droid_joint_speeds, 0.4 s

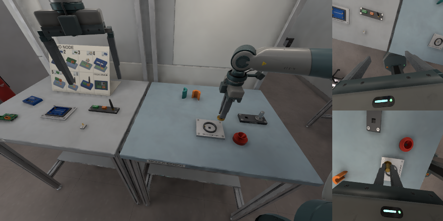R joints 116 65 -114 117 -81 85 -18, 512 -388 91, 0 -1 -100, -92 40 0, 18. L joints 123 26 -94 94 -59 98 -111, 554 96 322, 0 0 -100, 0 -100 0, 128. Torso joints 666. Camera 137 -22 518, 72 -18 -67, -25 -97 0

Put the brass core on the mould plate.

[-0.15, -0.14, 0.01, 0.10, -0.10, -0.14, 0.24, 1.00, 0.00, 0.00, 0.00, 0.00, 0.00, 0.00, 0.00, 0.00, 0.000]
